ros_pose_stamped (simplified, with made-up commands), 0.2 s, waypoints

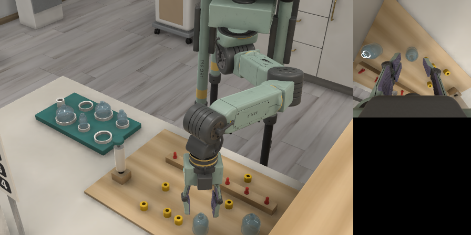R 851 38 96, 0 0 -100, 34 -94 0, 54. Camera 1576 190 883, -78 -23 -58, -28 96 0
pose: {position: {x: 0.8514, y: 0.0376, z: 0.0956}, orientation: {x: -0.985, y: -0.174, z: 0.000, w: 0.002}}
gripper: {position: 0.0537}

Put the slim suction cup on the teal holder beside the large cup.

pose: {position: {x: 0.8521, y: 0.0388, z: 0.0856}, orientation: {x: -0.985, y: -0.172, z: 0.001, w: 0.001}}
